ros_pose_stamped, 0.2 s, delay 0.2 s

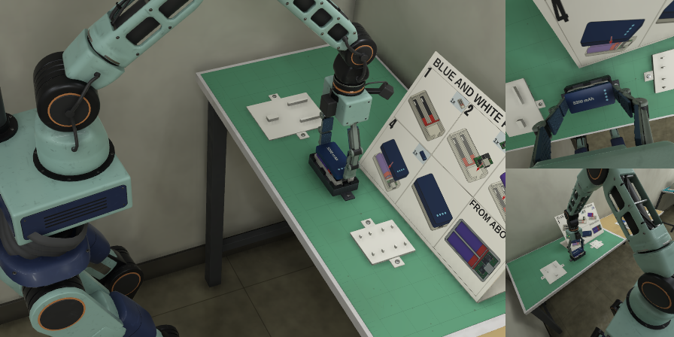R 560 -117 61, 0 1 -100, -10 -100 -1, 99. Base. Camera -287 -1130 1204, 39 62 -68, 87 -49 5
pose: {position: {x: 0.5602, y: -0.1166, z: 0.0610}, orientation: {x: -0.999, y: 0.048, z: -0.002, w: 0.003}}
gripper: {position: 0.0988}
base: {forward: 0.0000, left: 0.0000, turn_left: 0.000}

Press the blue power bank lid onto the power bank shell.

pose: {position: {x: 0.5601, y: -0.1165, z: 0.0443}, orientation: {x: -0.999, y: 0.048, z: -0.002, w: 0.001}}
gripper: {position: 0.0856}
